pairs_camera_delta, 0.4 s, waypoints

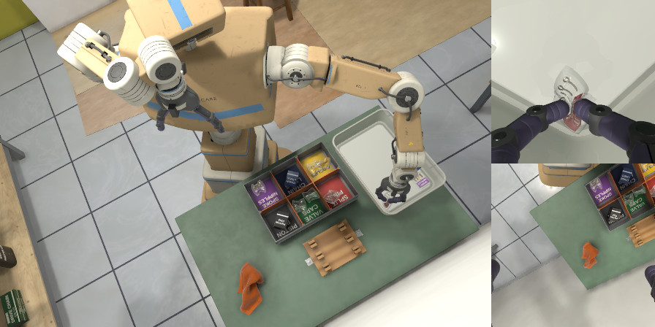R -132 -86 947, 12 45 88, 99 5 -16, 126, tips 0 -74 146, 0 74 147. L 508 130 1418, 9 50 86, 93 27 -25, 3, tips 0 9 144, 0 -11 145. Base. Camera 1440, -13 -37 -92

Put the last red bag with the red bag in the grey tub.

R: position x=-1 y=+0 z=+0 | L: position x=-1 y=-2 z=-2 rotation rx=+0.0 ry=+0.1 rz=+0.0 grip=-3 thumb thumb_x=+0 thumb_y=-8 thumb_z=-3 index index_x=+0 index_y=+11 index_z=-5 | base forward=+0 left=+0 turn_left=+0.0
